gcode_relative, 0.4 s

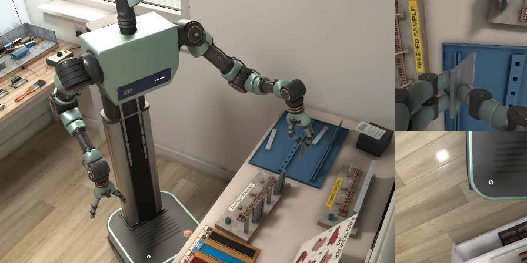R 99 -240 670, 0 0 -100, -1 100 0, 126, tips 0 -75 146, 12 74 147, -12 74 147. L 534 445 975, 25 10 -96, -89 -36 -27, 0, tips 0 3 143, 12 -13 148, -12 -12 148. Base. Camera 1397 -608 2139, -64 42 -64, 57 82 -4

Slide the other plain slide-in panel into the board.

T1 G91 G1 X0.1 Y-0.3 Z-0.1
T2 G91 G1 X10.6 Y-90.7 Z21.6 A0.0 B-0.9 C-1.1 S0.0
